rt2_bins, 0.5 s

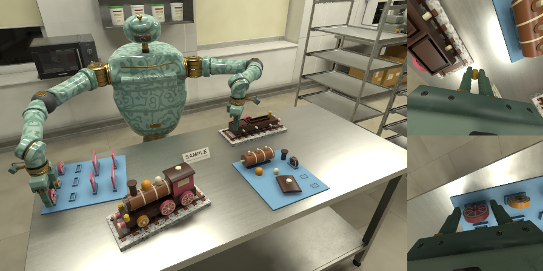R 621 -418 34, 0 0 -100, -100 -4 0, 67. L 441 363 119, 0 0 -100, 87 -50 0, 15. Base. Camera 1442 -23 719, -83 19 -52, 23 97 -1

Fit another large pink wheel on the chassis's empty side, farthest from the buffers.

0 128 128 130 128 128 128 143 128 128 128 128 128 128 230 128 128 128
